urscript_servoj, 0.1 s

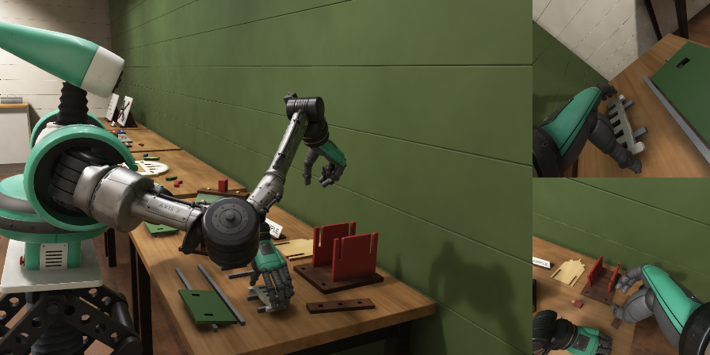R joints 73 44 -37 97 68 -88 47, 569 -169 322, -7 40 -91, 100 -1 -8, 29, tips 15 25 124, 24 68 125, 7 69 125, -10 41 66, -21 39 60. L joints 51 7 -58 79 66 -67 -40, 451 -135 23, 0 -5 -100, 1 100 -5, 96, tips 15 27 114, 21 -121 114, 4 -122 116, -12 -122 112, -28 -117 92. Torso joints 259. Base. Camera -6 -1086 576, 42 88 -23, 90 -43 2
servoj([1.2740, 0.7663, -0.6474, 1.6985, 1.1899, -1.5393, 0.8280]) # right
rq_move(179) # right
set_thumb([0.015, 0.025, 0.124]) # right
set_index([0.024, 0.068, 0.125]) # right
set_middle([0.007, 0.069, 0.125]) # right
set_ring([-0.010, 0.041, 0.066]) # right
set_little([-0.021, 0.039, 0.060]) # right
servoj([0.8920, 0.1292, -1.0092, 1.3794, 1.1433, -1.1716, -0.6944]) # left
rq_move(0) # left
set_thumb([0.015, 0.027, 0.114]) # left
set_index([0.021, -0.121, 0.114]) # left
set_middle([0.004, -0.122, 0.116]) # left
set_ring([-0.012, -0.122, 0.112]) # left
set_little([-0.028, -0.117, 0.092]) # left
set_torso([0.259])
set_base([0.000, 0.000, 0.0000])

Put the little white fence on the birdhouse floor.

rq_move(180) # right
servoj([0.8839, 0.1264, -1.0128, 1.3648, 1.1404, -1.1584, -0.7081]) # left
set_index([0.021, -0.121, 0.115]) # left
set_middle([0.004, -0.121, 0.115]) # left
set_little([-0.029, -0.119, 0.091]) # left
